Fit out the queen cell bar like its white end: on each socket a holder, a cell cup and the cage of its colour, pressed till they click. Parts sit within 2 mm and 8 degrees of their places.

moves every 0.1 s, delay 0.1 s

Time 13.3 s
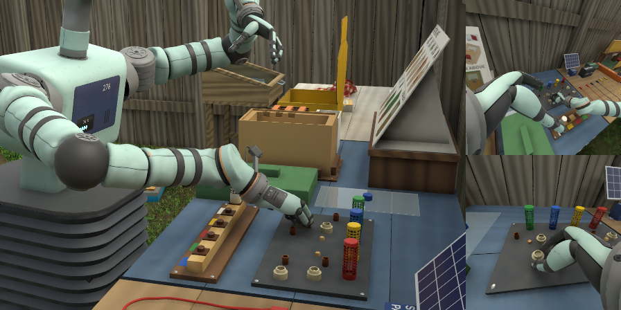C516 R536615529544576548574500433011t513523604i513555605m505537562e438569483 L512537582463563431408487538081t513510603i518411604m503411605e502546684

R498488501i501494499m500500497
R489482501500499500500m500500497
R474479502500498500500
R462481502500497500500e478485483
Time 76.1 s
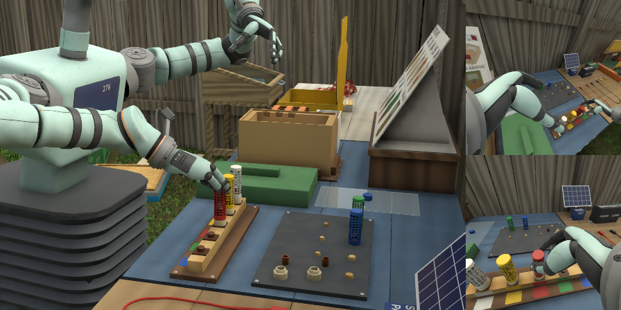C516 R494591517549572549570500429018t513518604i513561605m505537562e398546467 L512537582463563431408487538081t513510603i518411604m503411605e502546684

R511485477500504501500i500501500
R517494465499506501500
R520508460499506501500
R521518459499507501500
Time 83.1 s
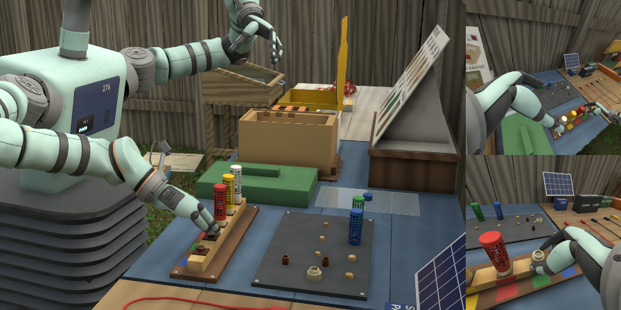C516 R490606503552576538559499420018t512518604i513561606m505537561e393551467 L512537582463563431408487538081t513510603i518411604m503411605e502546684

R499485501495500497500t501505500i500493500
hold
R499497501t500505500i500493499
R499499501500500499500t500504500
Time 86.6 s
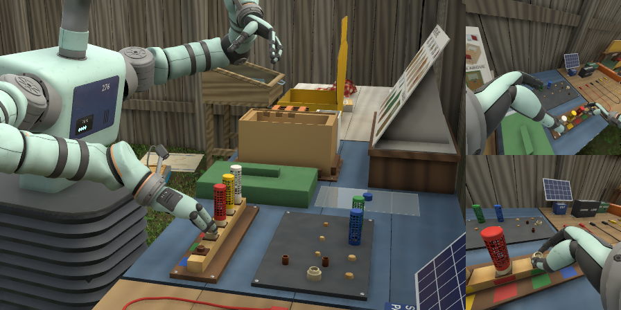C516 R490608503556575534559493420005t515527604i513552605m506537554e394553467 L512537582463563431408487538081t513510603i518411604m503411605e502546684

hold
hold
R500503501t499503499i500497499
R501497500501500502500t499500500i499500500
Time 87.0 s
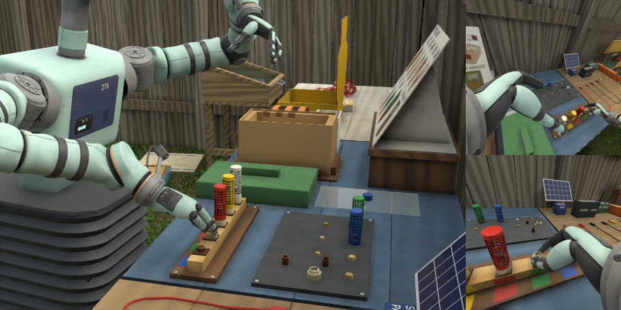C516 R490608503556576534559493420005t516527604i513553605m506537554e394553467 L512537582463563431408487538081t513510603i518411604m503411605e502546684

R503491499t500499500i500501500
R507485497t500499500i500502500
R520487488501500501500
R535492480502500501500t500498500i500502500m500500502
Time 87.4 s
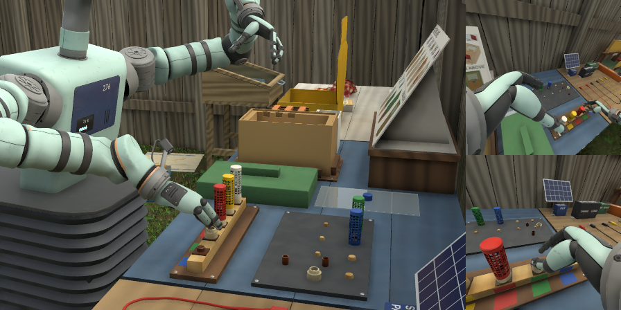C516 R495604500554576535559495420007t516525604i513554605m506537554e396551467 L512537582463563431408487538081t513510603i518411604m503411605e502546684

R542499476502501501500t499497500m500500505e529505503
R543504475501501501500t498497501i500502501m500499506
R538508478501500501500m500500505
R531510482501500501500t498499500m499500504
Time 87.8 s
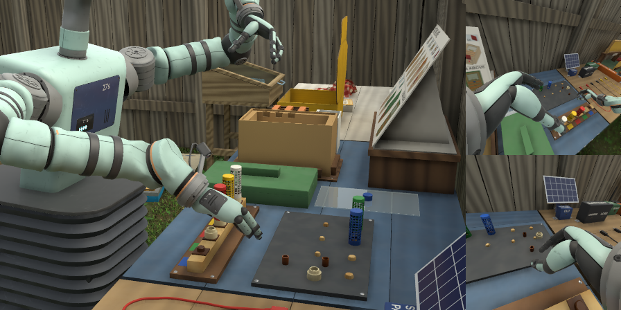C516 R513606489552577538559499420011t514522605i513556605m506536560e408554468 L512537582463563431408487538081t513510603i518411604m503411605e502546684

R521507487
R512505493500501500500
R505502497
hold
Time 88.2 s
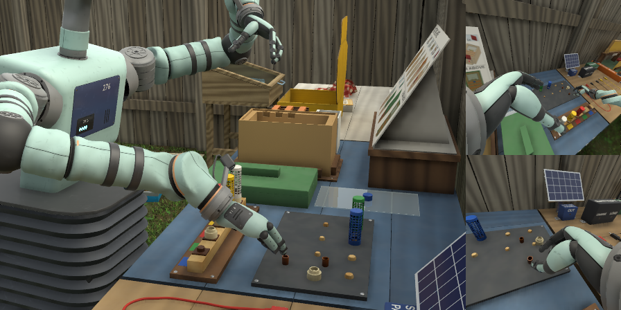C516 R519609485552577538559500419012t513522604i513557606m505536562e413557470 L512537582463563431408487538081t513510603i518411604m503411605e502546684

R499499500
hold
R500500501
R504506504
R507512508
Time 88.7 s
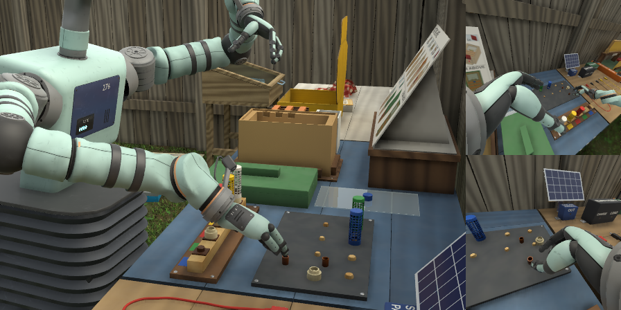C516 R520610486552577538559500419012t513522604i513557606m505536562e414558470 L512537582463563431408487538081t513510603i518411604m503411605e502546684

R507512508
R505508505
R502503503
hold
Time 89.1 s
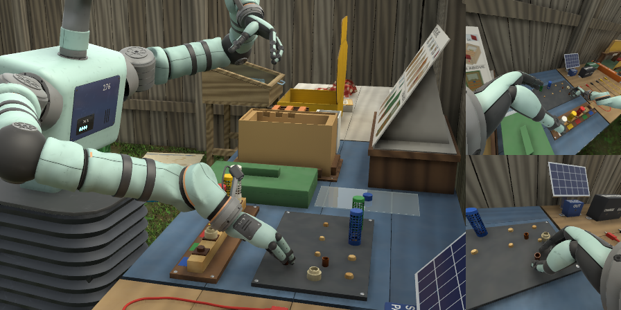C516 R523615488552577538559500419012t513522604i513557606m505536562e417561471 L512537582463563431408487538081t513510603i518411604m503411605e502546684

hold
Rt500503500i500497500
Rt500505500i500495500
Ri500494500
Rt500504500i500494500
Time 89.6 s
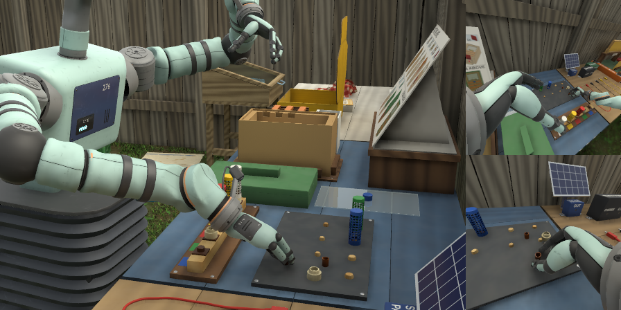C516 R523615488552577538559500419007t513525604i513554606m505536562e417561471 L512537582463563431408487538081t513510603i518411604m503411605e502546684

Rt500504500i500494500
Rt500504500i501494500
Rt500501500i501497499
Rt500502499i501496498m500500499
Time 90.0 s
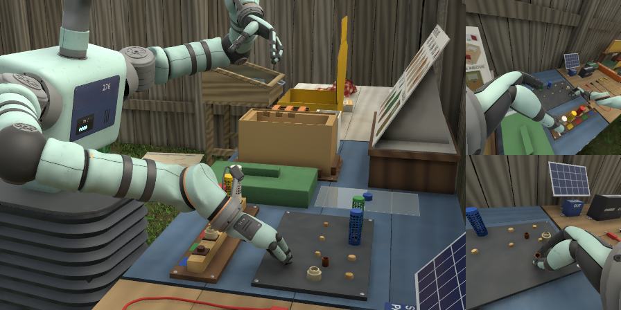C516 R523615488552577538559500419002t513528605i514549606m505536562e417561471 L512537582463563431408487538081t513510603i518411604m503411605e502546684

R499498500i500497498m500500498
R497493501
R493487503m500500498
R482483509
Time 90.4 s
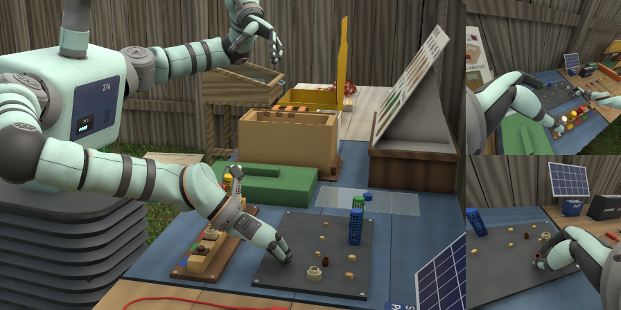C516 R522613488552577538559500419003t513527604i513548605m505537561e416560471 L512537582463563431408487538081t513510603i518411604m503411605e502546684

R470482513e479485493
R464484515500499500500
R462487517
R462488517
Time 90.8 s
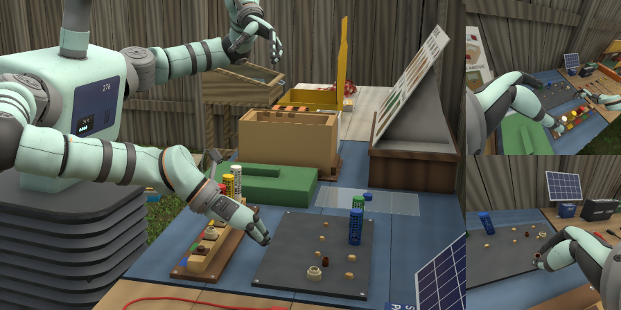C516 R510606494552577538559499419003t513527604i513548605m505537560e405554468 L512537582463563431408487538081t513510603i518411604m503411605e502546684

R463489516
R466491515
R470494513
R479497510
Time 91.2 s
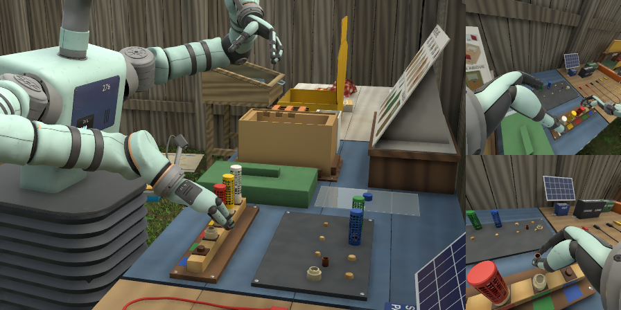C516 R494603500552577538559499419003t513527604i513548605m505537560e395550467 L512537582463563431408487538081t513510603i518411604m503411605e502546684

R487499506
R494500503
hold
hold
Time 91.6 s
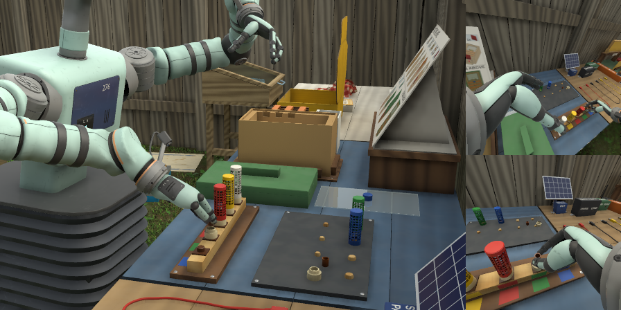C516 R490603503552577538559500419003t513527604i513548605m505537560e393549467 L512537582463563431408487538081t513510603i518411604m503411605e502546684

hold
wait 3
R499499499
R500500499
R500500500
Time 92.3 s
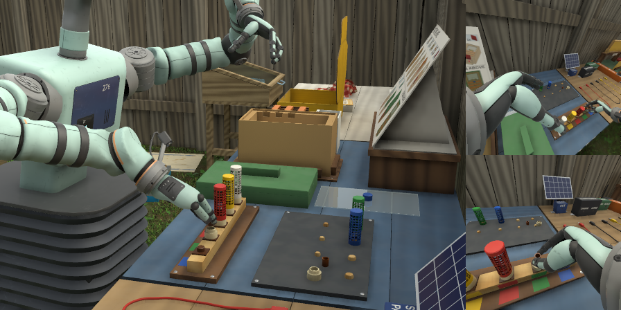C516 R490603502552577538559500419003t513527604i513548605m505537560e393549467 L512537582463563431408487538081t513510603i518411604m503411605e502546684

R499501501
R499503501
R499505500
R499504500
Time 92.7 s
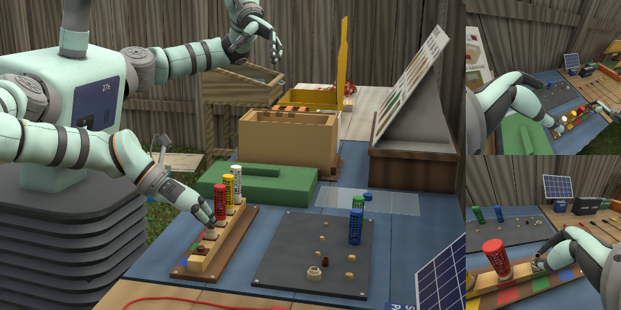C516 R490604502552577538559500420003t513527604i513548605m505537560e393550467 L512537582463563431408487538081t513510603i518411604m503411605e502546684

hold
hold
hold
Rt500501500i500499500
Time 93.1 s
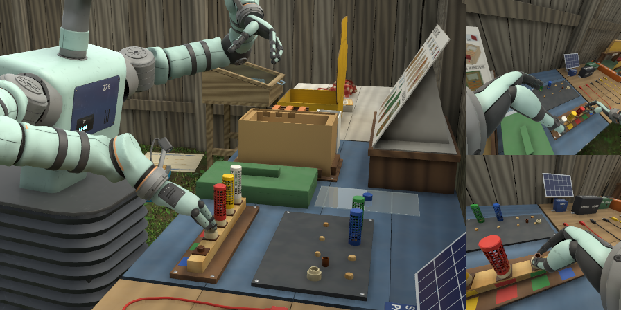C516 R490605502552577538559500420003t513527604i513548605m505537560e393550467 L512537582463563431408487538081t513510603i518411604m503411605e502546684

Rt501500500i500499500
Rt500499500i500501500
Rt500498500i500502500
Rt500498500i500503500
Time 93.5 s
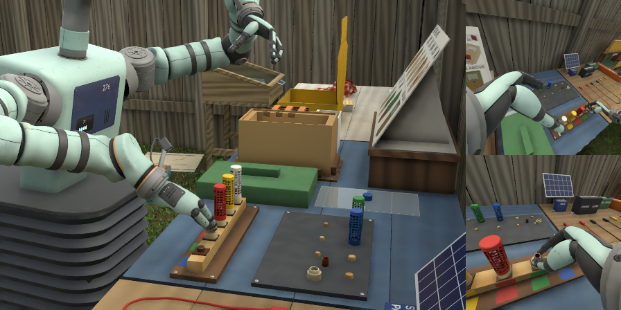C516 R490605502552577538559500420004t513525605i513549605m505537560e393550467 L512537582463563431408487538081t513510603i518411604m503411605e502546684

Rt500497500i500503500
Rt500499500i500505500m500500501
Ri499504500m500500502
Ri499503500
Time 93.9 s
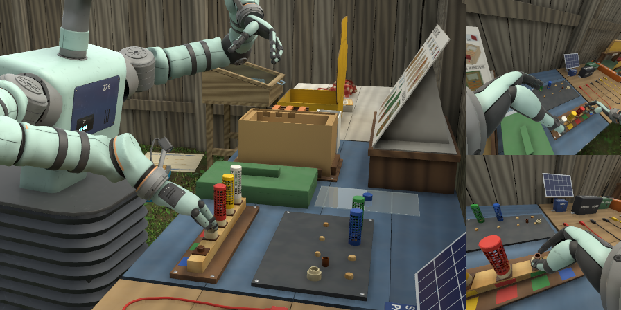C516 R490605502552577538559500420009t513523605i514553605m505537560e393550467 L512537582463563431408487538081t513510603i518411604m503411605e502546684

Rm500500502
R500495501t500495500i500506500
R501488501500499500500t500493500i500508500
R512486504500498500500i500507500e510495500
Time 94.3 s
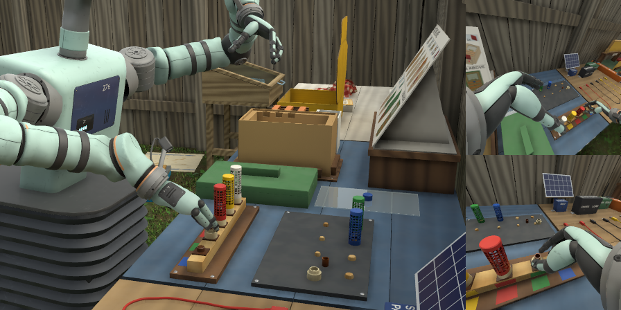C516 R490604502552577538560500420013t513521605i513557605m505537562e393549467 L512537582463563431408487538081t513510603i518411604m503411605e502546684

R529488509500496500500e527503501
R541491513501495499500t500498500e539509504
R544493514501495499500
R544494514500495499500
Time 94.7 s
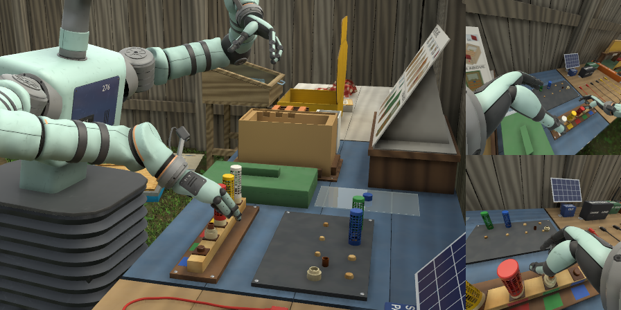C516 R504600506549576542564501424020t513517605i513562605m505537562e407552468 L512537582463563431408487538081t513510603i518411604m503411605e502546684

R543495514500495499500
R543495514501495499500
R543495513501495499500
R544496513500495498500
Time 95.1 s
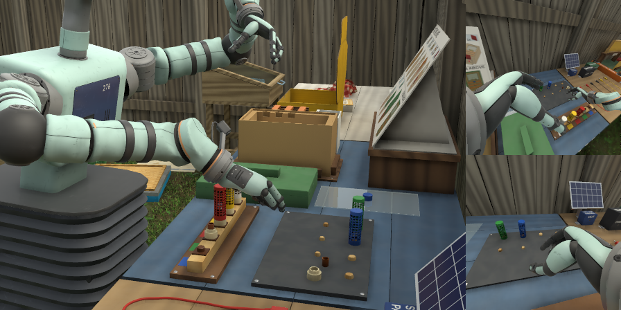C516 R524598512546575547570501429021t513516605i513562605m505537562e424555474 L512537582463563431408487538081t513510603i518411604m503411605e502546684

R544497513500495498500
R544497514500495499500e538502525
R544497514501495499500e537501528
R541498512501496498500e535504530
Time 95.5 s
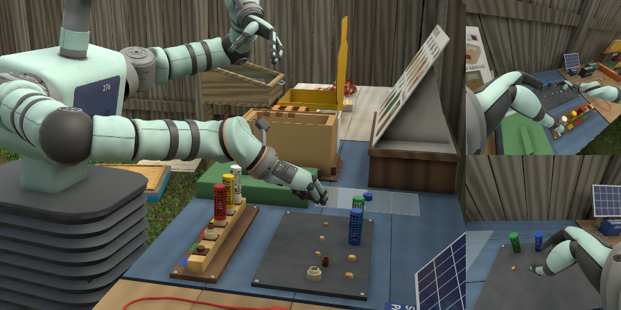C516 R544597518543575551576501435021t513516605i513562605m505537562e440556484 L512537582463563431408487538081t513510603i518411604m503411605e502546684

R536499511500496498500e531506530
R527500508500497499500
R517501505
R508500503
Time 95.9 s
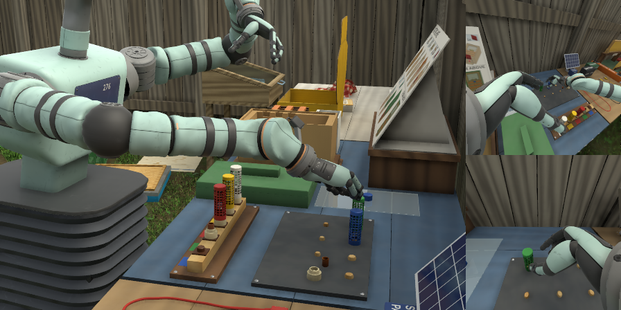C516 R558598522540574554580501440021t513516605i513562605m505537562e450558494 L512537582463563431408487538081t513510603i518411604m503411605e502546684

R502500501
hold
hold
hold
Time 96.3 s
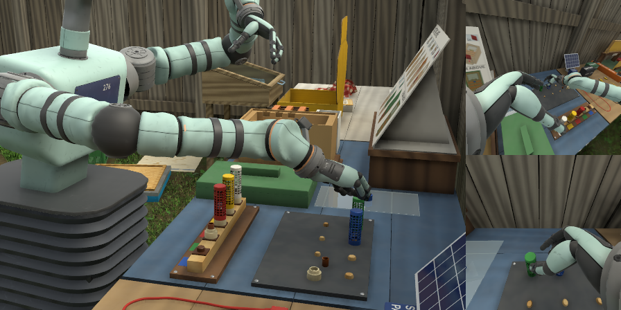C516 R560598523541574554580500439021t513516605i513562605m505537562e451558495 L512537582463563431408487538081t513510603i518411604m503411605e502546684

hold
R498498500
R498498499
hold
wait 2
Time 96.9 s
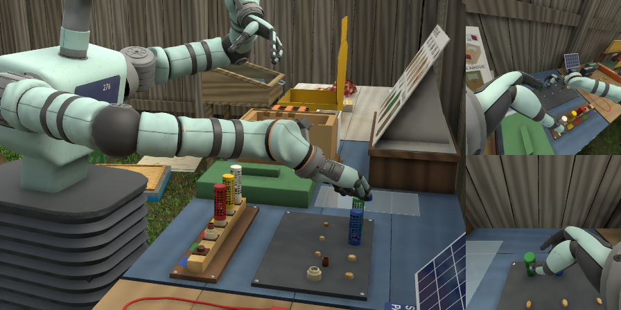C516 R560598522541574554580500439021t513516605i513562605m505537562e451558495 L512537582463563431408487538081t513510603i518411604m503411605e502546684

R502505506
R505512510
R505512509
R503507507
